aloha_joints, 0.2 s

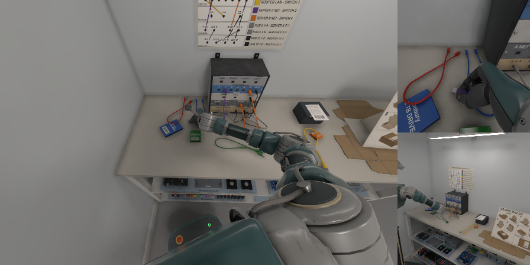R joints 32 46 -53 97 10 -53 111, 616 -189 19, 38 42 -82, 74 -67 0, 1, tips 16 34 125, 16 56 126, 6 44 69, -10 40 61, -21 40 55. Torso joints 723. Base. Camera 121 -31 633, 53 -21 -82, -37 -93 0
[0.550, 0.801, -0.928, 1.689, 0.174, -0.926, 1.929, 0.01, 0.016, 0.034, 0.125, 0.016, 0.056, 0.126, 0.006, 0.044, 0.069, -0.010, 0.040, 0.061, -0.021, 0.040, 0.055, 0.723, 0.000, 0.000, 0.000]

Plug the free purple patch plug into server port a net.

[0.559, 0.824, -0.916, 1.734, 0.199, -0.959, 1.918, 0.00, 0.017, 0.050, 0.120, 0.018, 0.041, 0.121, 0.006, 0.044, 0.066, -0.010, 0.040, 0.058, -0.021, 0.040, 0.053, 0.723, 0.000, 0.000, 0.000]
